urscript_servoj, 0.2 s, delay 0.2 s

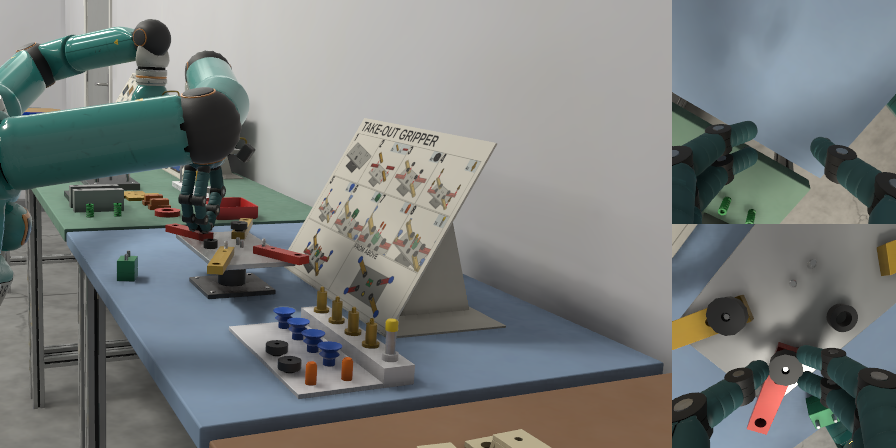R joints 122 42 -65 100 102 -100 -149, 450 1 951, -1 1 -100, -56 -83 0, 21, tips 0 -20 146, 12 18 147, -12 18 147. L joints 134 104 -81 121 -64 101 -94, 392 335 1005, 0 0 -100, -78 -63 0, 41, tips 0 30 145, 12 -29 146, -12 -29 146. Torso joints 368. Base. Camera 250 -1367 1217, 29 94 -19, 96 -29 5
servoj([2.1290, 0.7388, -1.1405, 1.7450, 1.7717, -1.7389, -2.6053]) # right
rq_move(212) # right
set_thumb([0.000, -0.020, 0.146]) # right
set_index([0.012, 0.018, 0.147]) # right
set_middle([-0.012, 0.018, 0.147]) # right
servoj([2.3340, 1.8233, -1.4198, 2.1061, -1.1253, 1.7549, -1.6400]) # left
rq_move(171) # left
set_thumb([0.000, 0.030, 0.145]) # left
set_index([0.012, -0.029, 0.146]) # left
set_middle([-0.012, -0.029, 0.146]) # left
set_torso([0.368])
set_base([0.000, 0.000, 0.0000])

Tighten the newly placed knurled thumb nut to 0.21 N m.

servoj([2.1687, 0.7598, -1.1918, 1.7525, 1.7982, -1.6975, -1.7326]) # right
rq_move(250) # right
set_thumb([0.000, 0.004, 0.136]) # right
set_index([0.012, 0.000, 0.140]) # right
set_middle([-0.012, 0.001, 0.140]) # right
servoj([2.3362, 1.8234, -1.4178, 2.1054, -1.1239, 1.7577, -1.6394]) # left
rq_move(172) # left
set_thumb([0.000, 0.029, 0.146]) # left
set_middle([-0.012, -0.028, 0.147]) # left
